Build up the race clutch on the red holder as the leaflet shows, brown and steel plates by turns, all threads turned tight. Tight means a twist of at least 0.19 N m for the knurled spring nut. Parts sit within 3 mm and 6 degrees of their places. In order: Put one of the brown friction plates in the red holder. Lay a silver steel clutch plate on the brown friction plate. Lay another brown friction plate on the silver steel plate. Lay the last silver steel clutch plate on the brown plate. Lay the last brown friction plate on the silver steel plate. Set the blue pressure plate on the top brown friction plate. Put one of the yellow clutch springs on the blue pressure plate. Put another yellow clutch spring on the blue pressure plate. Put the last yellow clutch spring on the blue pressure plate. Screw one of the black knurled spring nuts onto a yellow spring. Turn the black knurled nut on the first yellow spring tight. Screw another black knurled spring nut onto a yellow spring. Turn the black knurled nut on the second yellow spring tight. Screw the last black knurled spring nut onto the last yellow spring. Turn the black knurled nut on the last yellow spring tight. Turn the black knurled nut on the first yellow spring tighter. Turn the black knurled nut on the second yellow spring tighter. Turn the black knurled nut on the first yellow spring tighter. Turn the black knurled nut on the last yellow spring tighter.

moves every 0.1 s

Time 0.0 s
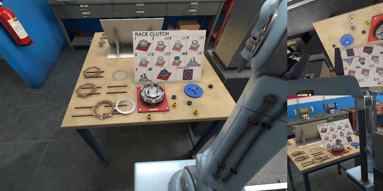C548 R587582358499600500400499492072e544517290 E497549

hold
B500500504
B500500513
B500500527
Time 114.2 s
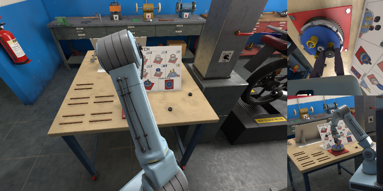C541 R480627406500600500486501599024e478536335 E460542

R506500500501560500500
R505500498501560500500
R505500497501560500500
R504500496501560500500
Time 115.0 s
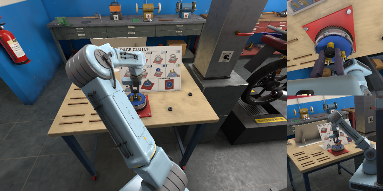C541 R483627402500600500600500491024e458546332 E460542

R499500497501534500500
R500500499501512500500
R500500500
hold
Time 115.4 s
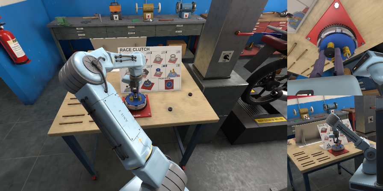C541 R482627402500600500592500462024e453549331 E460542

R500500500500500500510
R501500500
R503500500500496500500
R503500502500476500500
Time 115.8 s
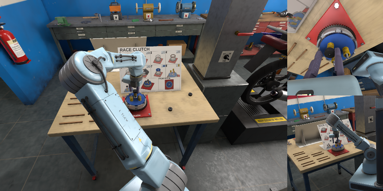C541 R483627402500600500593500464034e454549331 E460542

R502500505500453500500
R501500508500442500500
R499500508500441500500
R497500507500441499500
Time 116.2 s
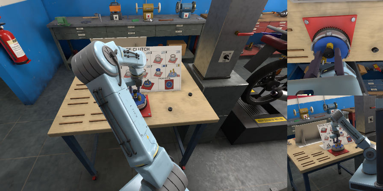C541 R483627404500600500592500540034e465542333 E460542

R496500507500441499500
R494499506500441500500
R493499504499440500500
R492500502499440500500
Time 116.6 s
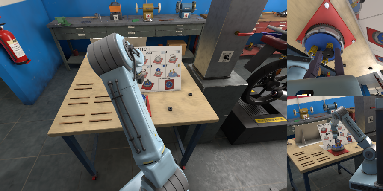C541 R481627407500600500525500597034e475538335 E460542

R492500501500441500500
R492500499500440500500
R492500497500440500500
R493501495500441499500
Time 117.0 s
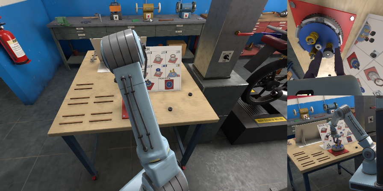C541 R477627406500600500440500580034e482535336 E460542

R495500494500446499500
R499499496500466500500
R502500498500492500481
R504500501500524500500
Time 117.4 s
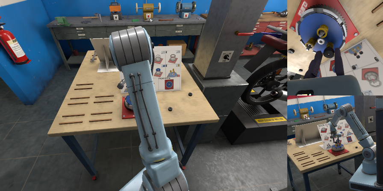C541 R477627404500600500408500540034e487534335 E460542

R504500504500548501500
R505500504500558501500
R505500502500558500500
R506501502500560500500
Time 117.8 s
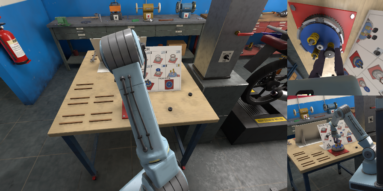C541 R479627406500600500465500594025e480535335 E460542

R506502501500559500500
R506503499500560500500
R506503498500560501500
R505503497501559500500
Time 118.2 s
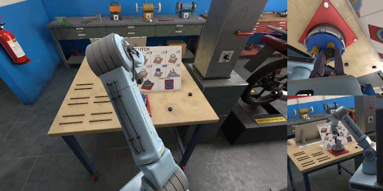C541 R481627406500600499552501586024e472539334 E460542

R504503495501559500500
R503503494500560500500
R502503493500560500500
R500503494500559499500
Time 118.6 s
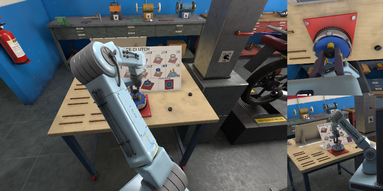C541 R483627403500600500599500514025e461544332 E460542

R499502493500556500500
R498502496500534500500
R499502498500513500500
hold
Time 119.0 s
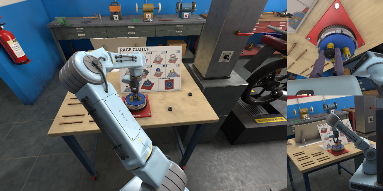C541 R482627402500600500593500462024e453549331 E460542

hold
R500502500500501500510
hold
hold
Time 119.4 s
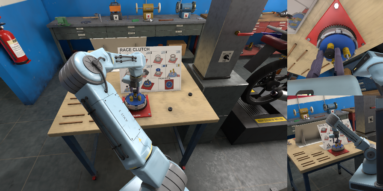C541 R483627402500600501592500461034e453549331 E460542

R499501500
hold
hold
R501492498499499500500
R503484496499496500504
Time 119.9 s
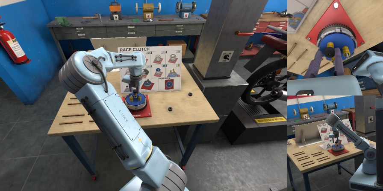C541 R483625401500600500592500462035e453549331 E460542

R509477489500486500500
R515478480500474500500
R523489469500462500500
R528503464500453500500
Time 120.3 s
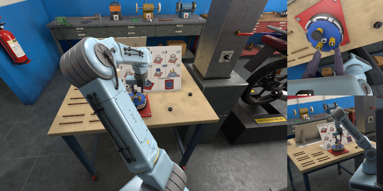C541 R491619391500600500600500505038e463537323 E460542

R530511466499449500500
R530513471499448500500
R528514480499449500500
R529515486500449499500
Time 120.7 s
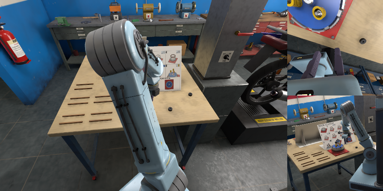C541 R504625380500600500566500575038e482527318 E460542

R528514494500451499500
R527513499499453500500
R527513504499453500500
R527513508500453500500
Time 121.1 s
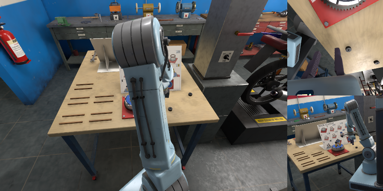C541 R516631381500600500501500600038e493526323 E460542

R526513512500453500500
R526513515500454500500
R523512517500457499500
R521510517500462499500
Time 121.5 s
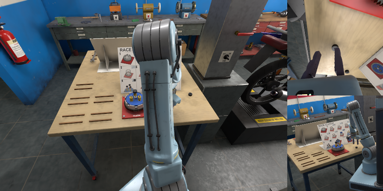C541 R526636388500600500439500579038e502529332 E460542

R515507514500472500500
R510505510500482500500
R505503505500490500500
hold
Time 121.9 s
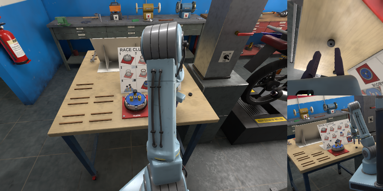C541 R530638392500600499421500562038e507531337 E460542

hold
R500499500
hold
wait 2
R500509501
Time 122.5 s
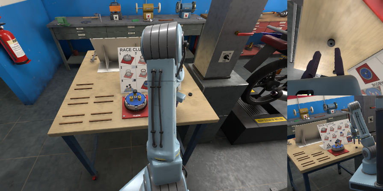C541 R530638392500600499422500562038e507531337 E460542

R500518502
R500523502
R500522501501500499500
R500517500
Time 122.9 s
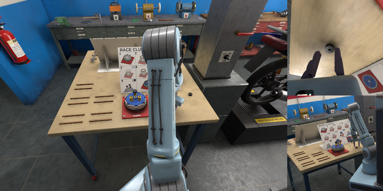C541 R530647392500600500422500562038e507535343 E460542

R500511500
hold
hold
hold
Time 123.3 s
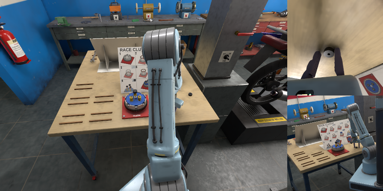C541 R530650392501600500422500562038e507536345 E460542

R500500500500500500477
hold
hold
hold
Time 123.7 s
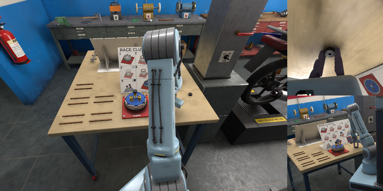C541 R530650392501600500422500562024e507536345 E460542

hold
hold
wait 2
R498490496500495500500
R495480491500488500500
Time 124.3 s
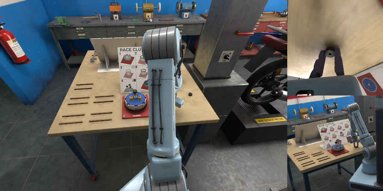C541 R530647391501600500418500558024e507535343 E460542

R488475478500473500500
R481478467499459500500
R479482461499451500500
R478487461499449500500
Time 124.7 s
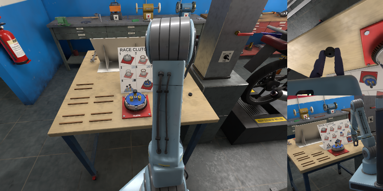C541 R522638377500600500400500500024e509526328 E460542

R477488465500448500500
R477488470500449500500
R478489477499450500500
R477490483499449500500
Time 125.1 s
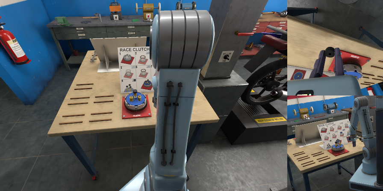C541 R513633365500600500429500430024e511520313 E460542

R477490489500449500500
R476489495500449500500
R477489502500450500500
R476489508500449500500
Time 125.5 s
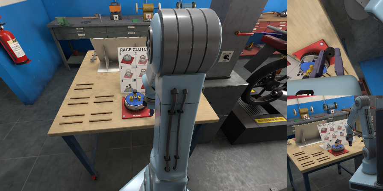C541 R503628363500600500498500400024e510519307 E460542

R475489515500449500500
R475489521500449500500
R475489528500448500500
R475489533500449500500
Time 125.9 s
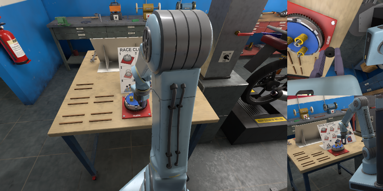C541 R491623373500600500569500428024e508520311 E460542

R476490537500451500500
R476490539500452500500
R480492533500460500500
R484493527500467500500
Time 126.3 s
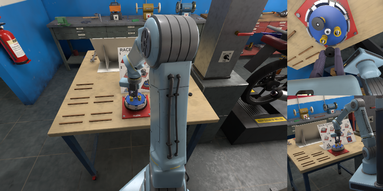C541 R481620388500600500599500485024e508524323 E460542

R489495519500477500500
R493497511500486500500e506505511
R496499505500493500500e507503506
hold
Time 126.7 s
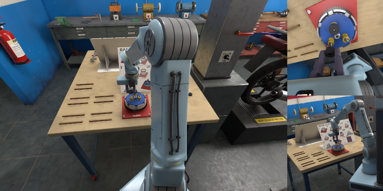C541 R479618392500600500600500504024e509526328 E460542

R500500500
hold
hold
R500507499
R500513499
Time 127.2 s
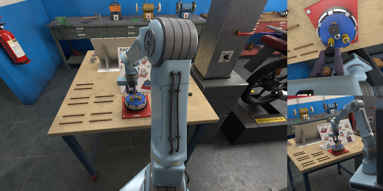C541 R479620392500600500600500504024e509526329 E460542

R500513500
R500509500
R500506500
R500506500
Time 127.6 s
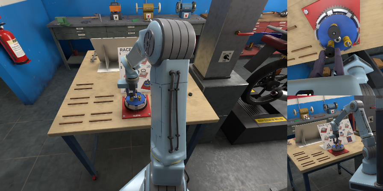C541 R479624392500600500600500504024e509528331 E460542

R500505500
R500505500
hold
hold
hold
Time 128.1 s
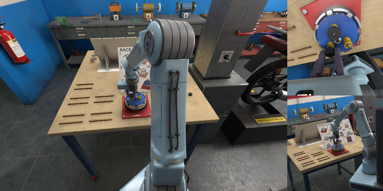C541 R479625392500600500600500504024e509528332 E460542

R500500498500522500500
R499500495500544500500
R498500495500553500500
R497501495500554501500
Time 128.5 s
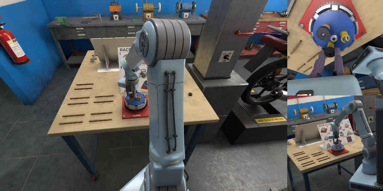C541 R478625391500600499588500453024e506527330 E460542

R496501496501554500500
R496500496500554500500
R495500497500553501500
R495500498500554501500
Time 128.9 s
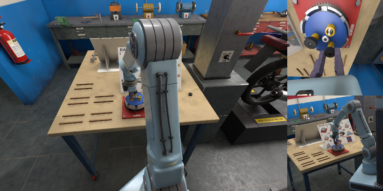C541 R476626389500600500527500404024e501526327 E460542

R495500499500553500500
R495500500500554500500
R495500501500554500500
R496500502499553500500
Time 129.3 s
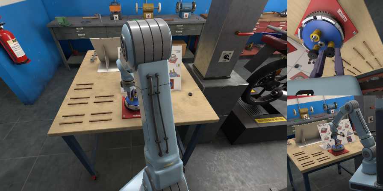C541 R474626389500600500450500413024e495527326 E460542

R497500503499554501500
R498500504500554501500
R498501504500555500500
R500501505499556500500
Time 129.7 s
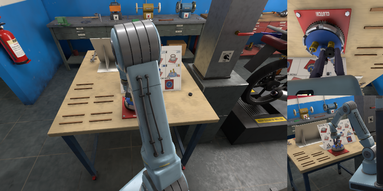C541 R473626391500600501402500478024e490528326 E460542

R501501505499558501500
R502501505500559501500
R503501504500559501500
R504501504499559501500
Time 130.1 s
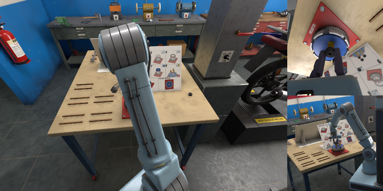C541 R473626394500600501421500561024e483530326 E460542

R505501503499560501500
R506501501500559500500
R507501500500559500500
R507501499500559501500
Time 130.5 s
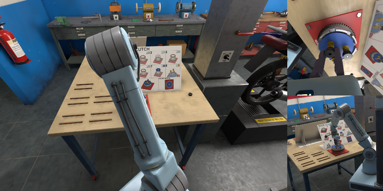C541 R476626395500600500497500600024e476532326 E460542

R507501498500559501500
R506501496500559500500
R506501495500560500500
R505501494500559500500
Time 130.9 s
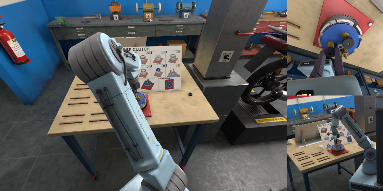C541 R478626394500600500577500564024e467535323 E460542

R504501494500558500500e469516495
R502501493500559500500
R501501493500557499500
R501501495500541500500
